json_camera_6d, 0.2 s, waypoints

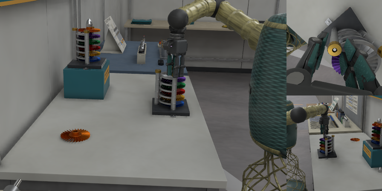R 141 -103 1609, -3 95 30, -52 -27 81, 35. Base. Camera 579, 3 -95 -30
{"arm": {"position": [0.141, -0.103, 1.609], "rotation": [-0.852, 0.138, -0.505, -0.522, -0.273, 0.808], "gripper": 0.035}, "base": [0.000, 0.000, 0.000]}

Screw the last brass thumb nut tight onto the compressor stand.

{"arm": {"position": [0.141, -0.103, 1.608], "rotation": [-0.774, 0.173, -0.609, -0.633, -0.253, 0.732], "gripper": 0.014}, "base": [0.000, 0.000, 0.000]}
